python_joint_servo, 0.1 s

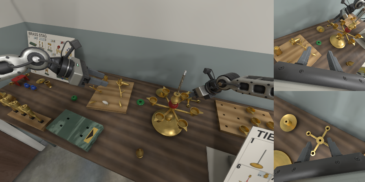R joints 84 43 -114 73 -86 32 0, 599 -246 61, 43 25 -86, 51 -86 0, 48. L joints 67 76 -72 117 -78 41 -25, 458 201 236, 43 -64 -64, -83 -55 0, 50. Torso joints 454. Base. Head 8 45. Camera 120 11 529, 70 10 -71, 14 -99 0
right.servo_j([1.463, 0.745, -1.983, 1.275, -1.500, 0.557, -0.005])
right.gripper.move(0.048)
left.servo_j([1.175, 1.322, -1.260, 2.039, -1.355, 0.715, -0.440])
left.gripper.move(0.050)
torso.move(0.454)
base.move(0.000, 0.000, 0.000)
head.move(0.139, 0.787)

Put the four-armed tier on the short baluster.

right.servo_j([1.461, 0.744, -1.984, 1.274, -1.501, 0.555, -0.004])
left.servo_j([1.169, 1.396, -1.259, 2.067, -1.414, 0.688, -0.336])
